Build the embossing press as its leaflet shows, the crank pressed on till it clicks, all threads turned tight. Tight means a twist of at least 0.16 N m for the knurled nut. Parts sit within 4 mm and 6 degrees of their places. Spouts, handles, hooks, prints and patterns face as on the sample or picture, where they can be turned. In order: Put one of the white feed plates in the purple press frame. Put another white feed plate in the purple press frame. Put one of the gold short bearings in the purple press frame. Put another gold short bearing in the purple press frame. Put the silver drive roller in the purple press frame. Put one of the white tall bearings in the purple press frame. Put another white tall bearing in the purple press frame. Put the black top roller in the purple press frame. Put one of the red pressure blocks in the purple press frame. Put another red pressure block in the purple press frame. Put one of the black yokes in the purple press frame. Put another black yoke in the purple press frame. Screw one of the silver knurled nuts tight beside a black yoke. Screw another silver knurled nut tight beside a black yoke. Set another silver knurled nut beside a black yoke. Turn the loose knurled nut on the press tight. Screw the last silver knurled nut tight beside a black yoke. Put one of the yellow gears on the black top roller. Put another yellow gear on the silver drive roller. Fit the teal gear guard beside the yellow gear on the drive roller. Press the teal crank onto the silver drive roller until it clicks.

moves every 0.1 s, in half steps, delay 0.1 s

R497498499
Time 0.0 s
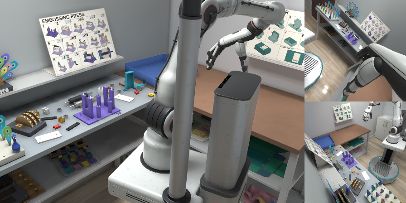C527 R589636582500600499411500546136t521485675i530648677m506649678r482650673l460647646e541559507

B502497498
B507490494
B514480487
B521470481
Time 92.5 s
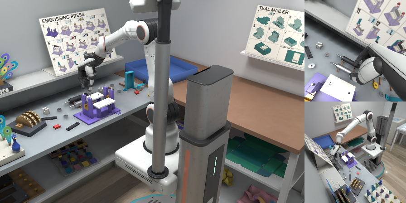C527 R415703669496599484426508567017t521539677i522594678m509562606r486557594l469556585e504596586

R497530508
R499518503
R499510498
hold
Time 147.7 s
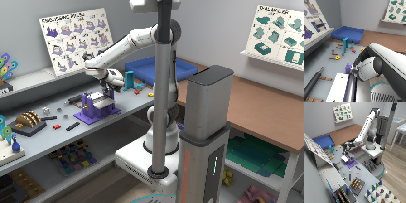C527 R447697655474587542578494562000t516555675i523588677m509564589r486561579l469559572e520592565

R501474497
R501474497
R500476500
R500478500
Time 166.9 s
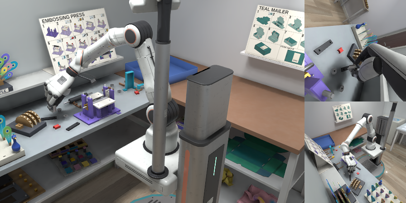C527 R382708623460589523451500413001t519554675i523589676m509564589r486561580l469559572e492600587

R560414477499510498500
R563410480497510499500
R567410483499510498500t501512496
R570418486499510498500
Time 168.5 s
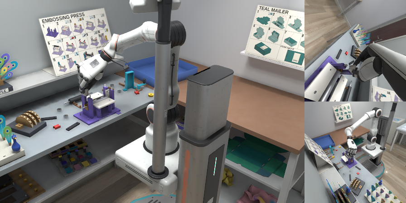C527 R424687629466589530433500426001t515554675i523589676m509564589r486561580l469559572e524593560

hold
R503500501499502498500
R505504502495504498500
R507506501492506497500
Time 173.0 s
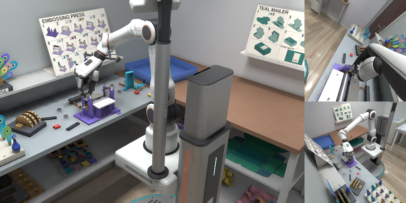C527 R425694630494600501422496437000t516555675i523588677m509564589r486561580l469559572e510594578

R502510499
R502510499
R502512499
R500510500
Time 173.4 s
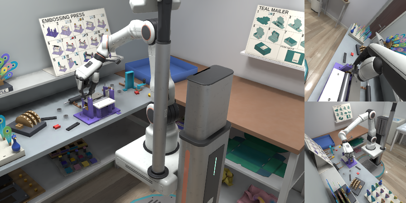C527 R425696630494600501422496437000t516555675i523588677m509564589r486561580l469559572e510594578

R500512500
R502510499
R502510499
R502510499
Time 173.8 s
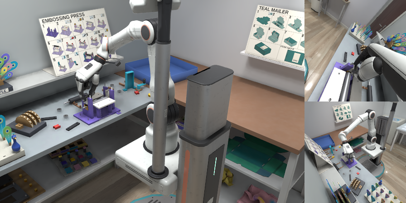C527 R425699630494600501422496437000t516555675i523588677m509564589r486561580l469559572e509594579

R502512499
R502508499
R500504500
R502498499
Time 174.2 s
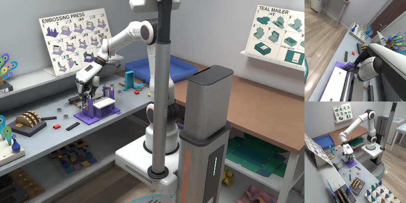C527 R425701630494600501422496437000t516555675i523587677m509564589r486561580l469559572e509594580

R502498499
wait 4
R500500500t500510497i501490498
Rt500503499i500497499
Rt500499500i500501500
Rt500499500i500501500
Rt500498500i500502500
Rt500498500i500502500
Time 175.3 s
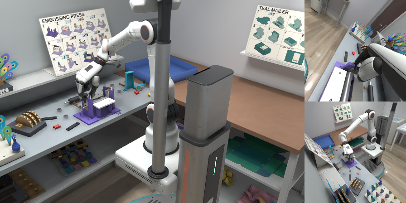C527 R425701630494600501422496437002t516553676i523589677m509564589r486561580l469559572e509594580

Rt500497500i500503500
R502498499t501496500m500499502r500499502l500499502
Rt503491501i499502501m500499508r500496505l500500504
Rt504492501m500497510r500498508l501497507
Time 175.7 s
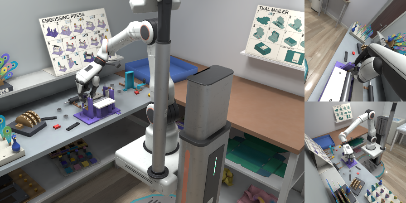C527 R424701630494600501422496437007t516549676i523592677m509563590r486560580l469559573e509594580

R502496499i499499501m500497507r500499505l501499504
R502490499t502498500m500498505r500500503l501498506
R502480499498502501500m500500503r500500503l501498504
R502462499498506501500t501499500m500500503l501498504
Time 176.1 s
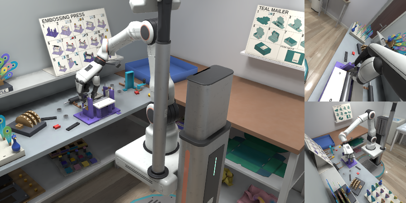C527 R425700629494600501422496437013t520542676i522593678m509559600r486558587l469557580e509594580

R500448504496514502500t501497500i500501499m500501503r500500503l501500502
R495446518495528502500r500500503l500500502
R487456534492540506500m499501502r500500503
R479472556490548507500m499501502
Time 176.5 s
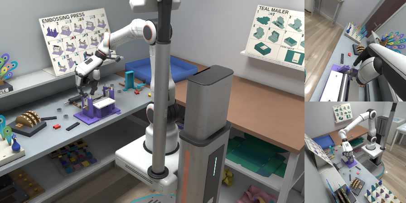C527 R424691631493600499416493447016t521539676i522593678m509560603r486557592l470555584e512593576

R471488572489552509500m500501502
R466498581490556511500m500501501
R469502582492556512500
R471506577496554511500
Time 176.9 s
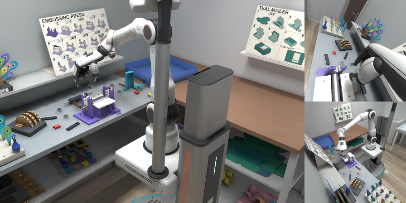C527 R417687645486599494403485483017t521539676i522594678m509561605r486558593l469555585e511594578

R471518572497554512500
R473538561498556514500
R477554552500554515500
R485554535503544512500
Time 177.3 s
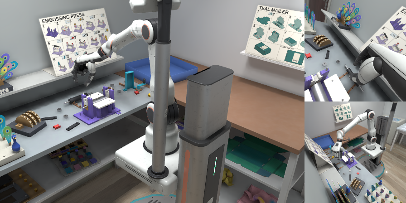C527 R410691661476597496405478524017t521539676i522594678m509561605r486558593l469555585e510594581

R491546524504536509500
R494542520503532507500
R493542519503530507500
R493538519502524505500
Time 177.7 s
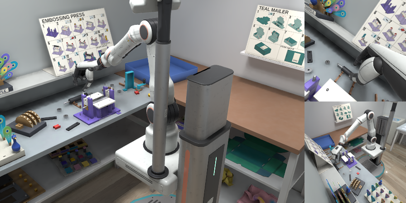C527 R407701668469595504418471549017t521539676i522594678m509561605r486558593l469555585e507595583

R492538517502522504500
R491534515502520504500
R496530511502514504500
R498520505
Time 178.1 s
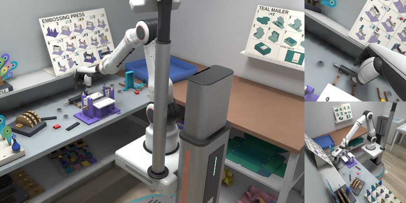C527 R405709672467594510429468562017t521539676i522594678m509561605r486558593l469555585e504596586

R499510503
hold
R502498499
hold
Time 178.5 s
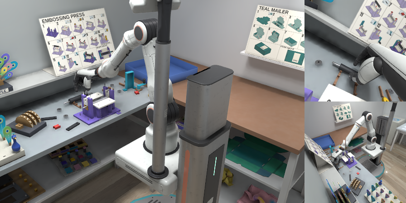C527 R404712673466594511430468564017t521539676i522594678m509561605r486558593l469555585e502597588

hold
hold
R499506503500502500500
R496514506
R493524508502502499500
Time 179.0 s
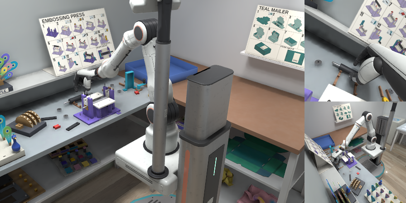C527 R404713674467594511431468564017t521539676i522594678m509561605r486558593l469555585e502597588

R493528508
R494526507
R496518506
R499510503
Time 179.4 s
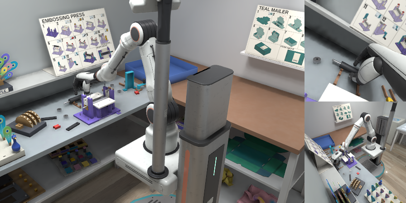C527 R402719675467594512431468564017t521539676i522594678m509561605r486558593l469555585e498599592

R500506500
hold
hold
hold
Rt500503500i499497500
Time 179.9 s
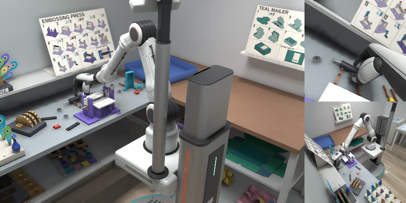C527 R402721676467594512431467564017t521539676i522594678m509561605r486558593l469555585e497600593

Rt500505499i500496499m500500499l501500499
Rt500501500i499500500m500501500l501500500
Rt500502500i500498500
Rt501511498i502489498m500500497r500500497l500501497
Rt502521494i503479494m500500495r500500496l501500496
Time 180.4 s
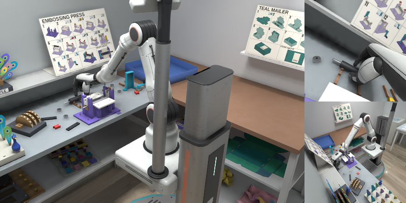C527 R402721676467594512431467564013t521542676i522591678m509562605r486558593l470555585e497600593

Rr500500496l501501496
Rt501510497i501491497m500500495r500500496l501501496
Rt501516495i502486495m500500496r500500496
Rt502520494i503482494m500500496r499501496l500501497
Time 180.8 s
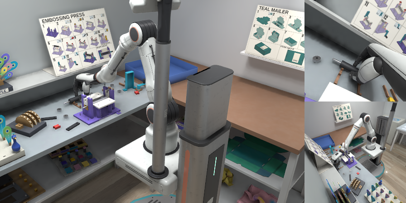C527 R402721676467594512431467564009t522544676i522588677m509562598r486558587l470556579e497600593

Rt502522493i503480494m500500496r499501496l500501497
Rm500500496r500501496l500501497
Rt502523493m500500496r500501496l500501497
Rm500501496l500501497
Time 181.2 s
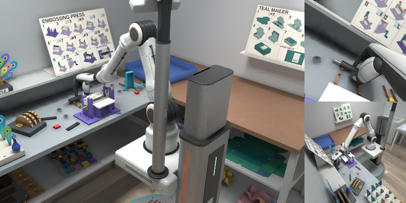C527 R402721676467594512431467564009t522545676i522587677m509562593r486558582l470558575e497600593

Rr499502498l500501498
R502496499
R502492499
R502482499
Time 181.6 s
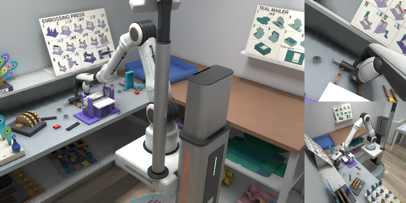C527 R402720676467594512431467564009t521545676i522588677m510563590r485560580l469559573e497600593

R502470499
R505462496497500499500
R509454491
R516448486497500497500
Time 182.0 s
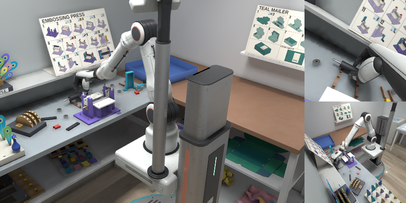C527 R402715675467594511431468565009t521545676i522588677m510563590r485560580l469559573e499599591

R520454480496500495500
R521458479496500495500
R521460479496498495500
R521460479496498495500
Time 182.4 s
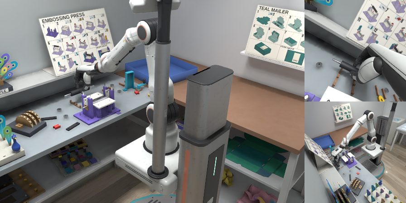C527 R406705671470595509430472566008t521546676i522588677m510563590r485560580l469559573e505595583

R521464479493500494500
R521462479493500494500
R522464481495500494500
R524462480495500494500
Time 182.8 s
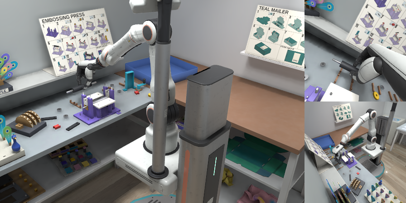C527 R411697667473596506429476566008t521546676i522588677m510563590r485560580l469559573e511593576

R528456474493500494500
R533448472492500493500t503523493i504478492m500501499r500501499
R538444467491498491500
R548448456491498489500
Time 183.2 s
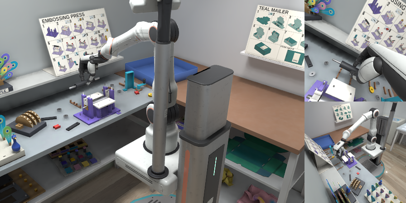C527 R417687661478597502428482567008t522547676i522588677m510564589r486561580l469559572e518592568

R558456448488500488500
R563476441488500488500
R562498439488498488500
R549520449489498490500
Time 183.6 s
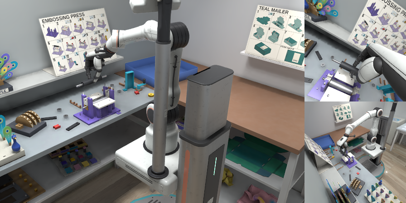C527 R429681650485599495427492568008t522547676i523587677m510564589r486561579l469559572e527593557

R535534465491498491500
R518540481492498493500
R507536492
R502526499
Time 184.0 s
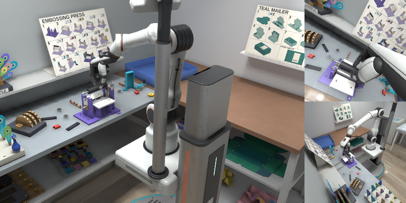C527 R436687643490599490427499568000t522553674i524580675m510564589r486561579l469559572e530594552

R502520499t500511496i501491497
hold
Rt499492504i498510505m499498517r500496514l501496512
Rt499494504i498509505
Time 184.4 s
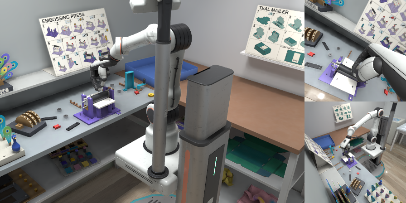C527 R436691643490599489426500568000t522559673i524576674m510564589r486560580l469559573e529594554

Ri499505503l501498509
Rt500500501i500497501
Rt501506498i501493498m500500499
Rt500501500i500502500m500500499
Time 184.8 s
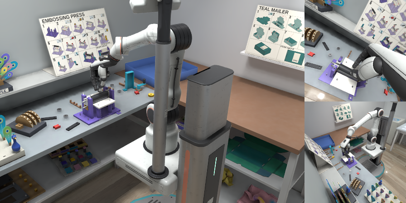C527 R436691643490599489426500568000t522554677i523581679m509562605r486557593l470555584e529594554

Rt499480504i499519504
Rt499454505i497547504
Rt501449501i498551499m500500501
Rt501455496i500536497
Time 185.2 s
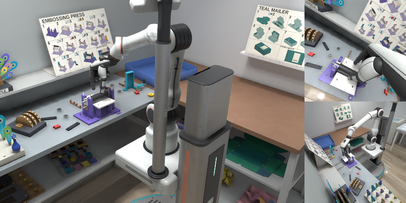C527 R436691643490599489426500568044t521523681i521614682m509562605r486557593l470555584e529594554

Rt500470494i501521496
Ri501513496
hold
Ri500504499
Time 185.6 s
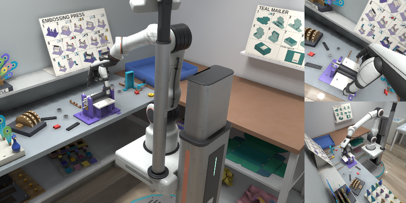C527 R436691643490599489426500568098t521485675i522645677m509562606r486557593l470555584e529594554

Ri500501500
Ri500500501
hold
R503498501t500509502i500491502
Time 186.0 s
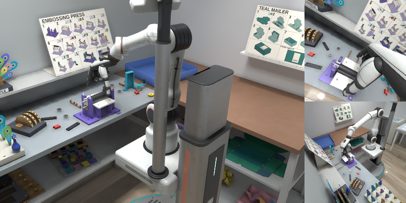C527 R436691643490599489426500568100t521484675i522649676m509562606r486557593l470555584e529594554

R508496507500506500500t500515502i500488502
R514492516500512500500t500517501i500489500
R523488527502520499500t500512500i500496498
R532484536501528497500t500511500
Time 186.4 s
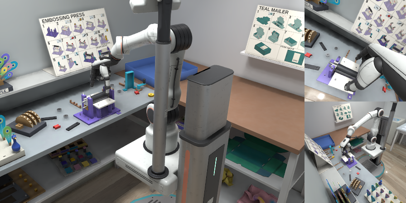C527 R438690645490599490431500572074t521501677i522632680m509562606r486557593l470555584e529594553

R539482542501534497500t500512500i500494499
R543480546503538497500t500512500i500489500
R545480550503540497500t500510500i500488500
R545482550502540495500t500509496i499488499
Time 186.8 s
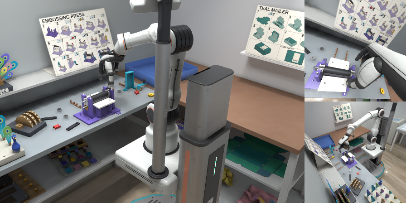C527 R446686655489599494452500588055t521515677i522622678m509562606r486557593l470555584e530594551

R545486552502540495500t500509490i500488492
R548490553502542495500t501509483i501488484
R548496553502540495500t500505488i502489481
R547498556501540493500t501503491i502490488
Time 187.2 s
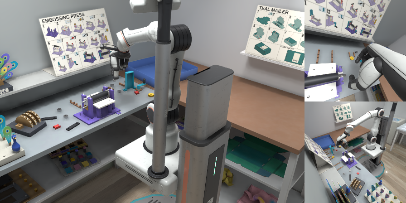C527 R456683666489599497480501598033t522529663i522604665m509562606r486557593l470555584e529594552

R547500556501542493500t502508494i502490495
R547502556501542493500t502511495i500497499
R545506552502540495500t500502500i500499499
R542514549502542495500t499499501i500496499m500500498r500500499l500500499
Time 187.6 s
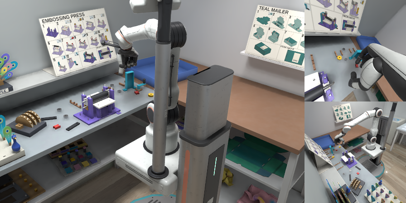C527 R466683678492600500511501599020t524538655i524595656m509562606r486557593l470555584e524593558

R538524546501542493500t499495499i500498500m500499500r500500501l501500500
R535532543499540494500t500500498i500498500m500500501r500500501
R533544538500542496500t501506499m500500501l500500501
R531554534500542496500t501508498i501495498m500500498r500501498l500501499
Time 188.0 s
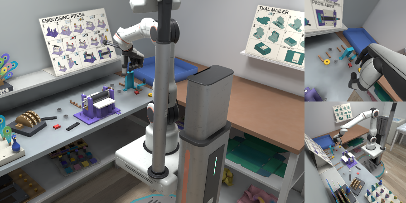C527 R474689688494600501540501592021t523535655i524593656m509562605r486557594l470555584e519592568

R530560533499542494500t501503500i500499500m500501500r500501500l500501500
R528562533498542495500t500501499i500498500m500501500r500500499
R528562533498544496500t501506498i501494498m500500497r500500497l500500497
R527560532498542496500t500499500i500499500m500500501r500500501l500499500
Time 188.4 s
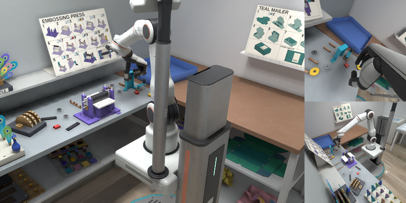C527 R481702695497600501567501575014t524541654i525591656m509562604r486557593l470556584e511594582

R524556529498536496500t500498501i499503501r500500502
R520554526498532496500i499505502
R518544520499526498500
R512536517499520498500
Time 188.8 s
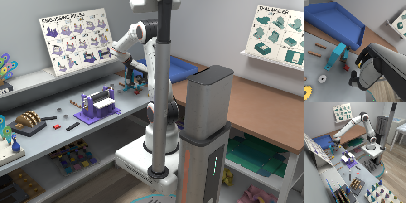C527 R486714702499600500584501554016t524540654i524592656m509562605r486557594l469555584e504600597

R507524510
R502514505502504499500
R503504501
hold
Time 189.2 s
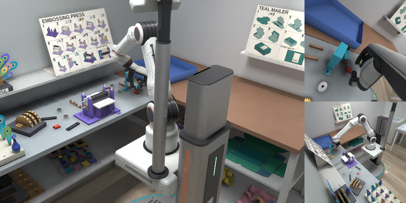C527 R487719704500600500588500548016t524540654i524593657m509562605r486557594l469555584e501603603

hold
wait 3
R498498496
hold
R501498497
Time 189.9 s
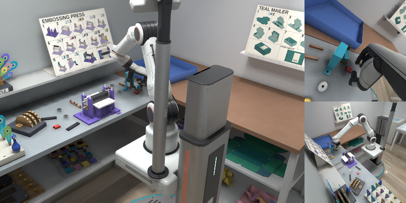C527 R487719704500600500588500548016t524540654i524593657m509562605r486557594l469555584e501603603

hold
hold
R500504500
R499512503
R499522507
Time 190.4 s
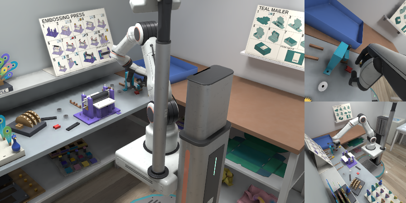C527 R487719704500600500588500548016t524540654i524593657m509562605r486557594l469555584e501603603

R497528508
R497528508500500500500
R497526508
R498516505
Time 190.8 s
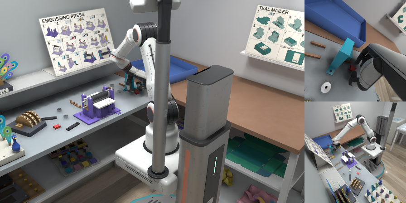C527 R486726706500600500588500548016t524540654i524593657m509562605r486557594l469555584e499606607

R500510500
hold
hold
hold
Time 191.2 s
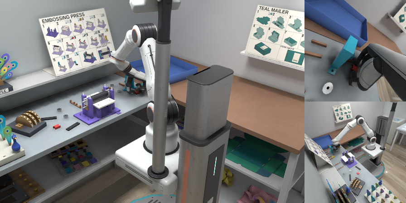C527 R486728706500600500588500548016t524540654i524593657m509562605r486557594l469555584e498607609

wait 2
R502502499
R500506500
R500508500
R499506498500498500500
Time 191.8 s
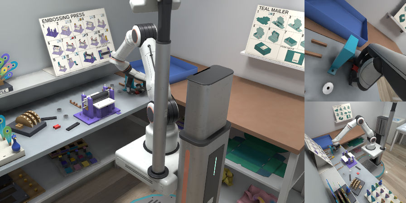C527 R486729707500600500588500548016t524540654i524593656m509562605r486557594l469555584e498607609

R501498497500500500500
hold
R502498499500500500500
hold
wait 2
